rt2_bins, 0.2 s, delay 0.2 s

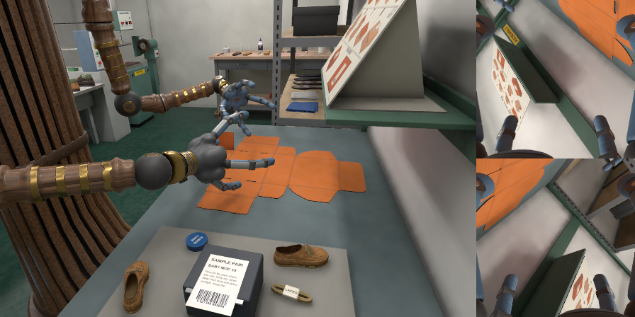R 670 -49 149, 48 86 -18, 9 16 98, 190, tips 0 -105 179, 104 0 179, 0 105 179, -104 0 179. L 624 318 158, 65 -74 -19, -12 14 -98, 189, tips 0 105 179, 104 0 179, 0 -104 179, -105 0 179. Base. Camera 855 -794 500, -22 87 -44, 97 23 -4

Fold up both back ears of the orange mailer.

0 149 126 114 128 128 128 7 128 128 128 128 128 128 128 128 128 128 128 128 128 128 128 128 128 128 7 128 128 128 128 128 128 128 128 128 128 128 128 128 128 128
